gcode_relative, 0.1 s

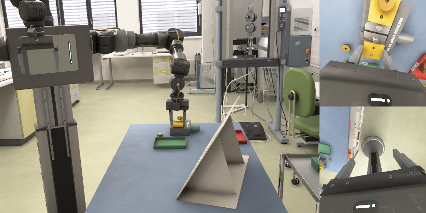R 379 -80 413, 0 0 -100, 0 -100 0, 110. L 265 555 62, 0 0 -100, 56 83 0, 53. Base. Camera 1673 -184 562, -88 40 -25, 42 90 -4

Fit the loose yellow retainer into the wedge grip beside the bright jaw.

T2 G91 G1 X0.7 Y-0.6 Z-0.1 A0.0 B0.0 C0.0 S43.5
